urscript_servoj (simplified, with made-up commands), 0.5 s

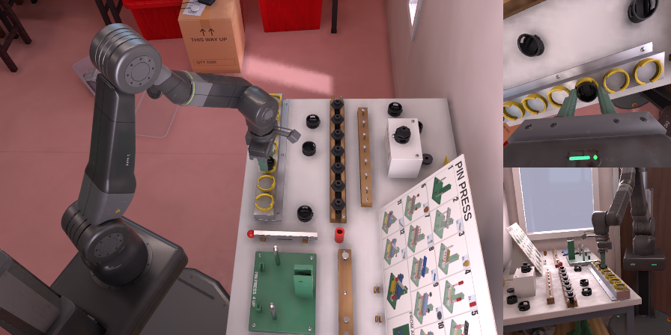R joints 18 38 94 0 48 59, 479 -207 64, 0 0 -100, -98 -21 0, 38. Torso joints 417. Base. Camera -144 -662 1155, 44 36 -82, 50 -86 -11
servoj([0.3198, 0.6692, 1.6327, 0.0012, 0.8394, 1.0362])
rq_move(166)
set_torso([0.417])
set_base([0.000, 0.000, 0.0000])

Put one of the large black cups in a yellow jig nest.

servoj([0.3203, 0.6702, 1.6341, 0.0013, 0.8372, 1.0355])
rq_move(133)
set_base([0.000, 0.000, 0.0003])
